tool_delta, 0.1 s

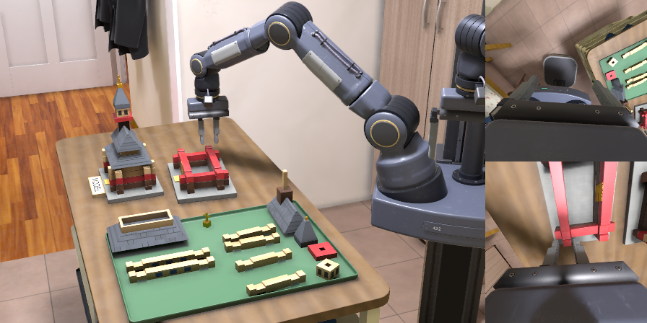R -106 742 1769, 0 100 0, -99 0 -17, 28. L 409 519 1146, 0 100 0, -97 0 25, 110. Base. Camera 838, -1 42 91, 100 1 0

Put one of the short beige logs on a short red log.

R543495484500500516504 L500500500500500500500 B500500500
